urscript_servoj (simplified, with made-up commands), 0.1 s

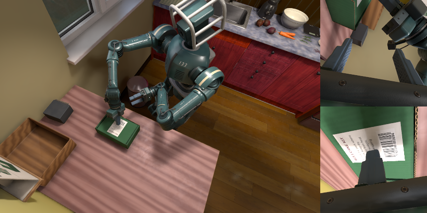R joints 88 14 -99 77 91 -57 -54, 541 43 102, 17 35 -92, -87 -39 -31, 0. L joints 76 7 -120 124 -12 -112 30, 400 -25 148, 97 -15 -16, 18 10 98, 70. Torso joints 446. Base. Camera 656 506 1047, -36 -38 -85, -82 57 9
right: servoj([1.5347, 0.2456, -1.7357, 1.3448, 1.5903, -0.9923, -0.9356])
right: rq_move(255)
left: servoj([1.3330, 0.1192, -2.0895, 2.1699, -0.2113, -1.9582, 0.5167])
left: rq_move(93)
set_torso([0.446])
set_base([0.000, 0.000, 0.0000])

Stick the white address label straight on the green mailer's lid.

right: servoj([1.5387, 0.2853, -1.7375, 1.4160, 1.5999, -1.0252, -0.9132])
left: servoj([1.3326, 0.1183, -2.0894, 2.1693, -0.2112, -1.9587, 0.5165])
set_base([0.000, 0.000, -0.0002])
